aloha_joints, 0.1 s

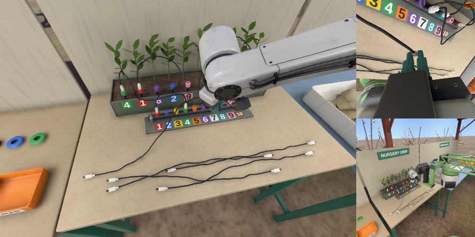R joints 46 104 -108 123 78 -79 47, 834 -17 177, 20 -24 -95, 50 -81 31, 11. Torso joints 458. Base. Head -12 50. Camera 518 179 535, 63 -13 -77, -21 -98 0
[0.798, 1.817, -1.882, 2.141, 1.353, -1.374, 0.813, 0.12, 0.458, 0.000, 0.000, 0.000, -0.209, 0.872]

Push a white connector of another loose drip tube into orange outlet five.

[0.806, 1.772, -1.867, 2.132, 1.263, -1.320, 0.952, 0.00, 0.459, 0.000, 0.000, 0.000, -0.208, 0.872]
